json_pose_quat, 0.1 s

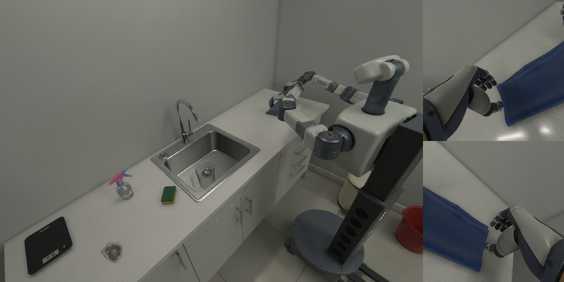R 788 -320 984, 18 7 -98, 91 36 19, 42, tips 15 18 124, 21 75 125, 4 75 125, -12 76 122, -28 78 110. L 702 -114 986, 18 7 -98, -92 -34 -19, 41, tips 15 -19 125, 21 -75 125, 4 -75 125, -12 -76 122, -28 -78 109. Camera -284 906 1755, 72 -32 -61, -48 -87 -12
{"right": {"position": [0.788, -0.320, 0.984], "rotation": [0.053, 0.562, 0.822, 0.080], "gripper": 0.042, "thumb": [0.015, 0.018, 0.124], "index": [0.021, 0.075, 0.125], "middle": [0.004, 0.075, 0.125], "ring": [-0.012, 0.076, 0.122], "little": [-0.028, 0.078, 0.110]}, "left": {"position": [0.702, -0.114, 0.986], "rotation": [0.079, -0.818, 0.567, -0.053], "gripper": 0.041, "thumb": [0.015, -0.019, 0.125], "index": [0.021, -0.075, 0.125], "middle": [0.004, -0.075, 0.125], "ring": [-0.012, -0.076, 0.122], "little": [-0.028, -0.078, 0.109]}}

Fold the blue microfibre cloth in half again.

{"right": {"position": [0.788, -0.320, 1.012]}, "left": {"position": [0.701, -0.115, 1.014], "gripper": 0.042, "thumb": [0.015, -0.018, 0.125]}}
